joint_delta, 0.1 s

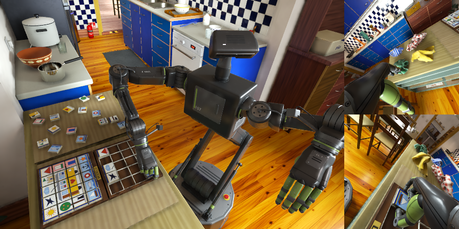R joints 99 37 -115 110 90 -32 -1, 426 -37 22, 1 0 -100, 30 95 0, 33, tips 15 14 109, 16 81 110, 6 45 63, -10 43 56, -22 42 51. L joints 52 108 -15 115 106 -83 19, 326 431 311, 0 0 -100, -100 0 0, 96, tips 15 12 123, 21 -106 124, 4 -106 125, -13 -107 122, -28 -104 102. Torso joints 330. Base. Camera 797 399 813, -59 -52 -62, -68 73 4

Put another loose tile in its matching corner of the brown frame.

R502500501500503497499500t500500500i500501500m500500500r500500500l501499501
